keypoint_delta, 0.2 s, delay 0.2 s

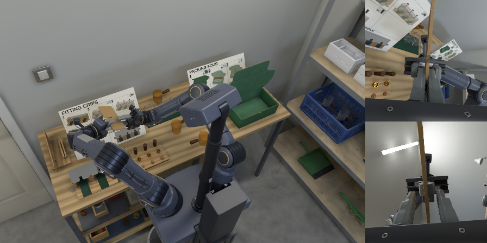R -260 1144 934, -67 -49 -56, -47 86 -19, 32. L -287 1125 909, 46 42 78, 46 -87 20, 3. Base. Camera 2323, 4 77 64, 100 -5 0

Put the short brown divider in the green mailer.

R500500500485528494515473506 L500500500498504499502496501 B500500500
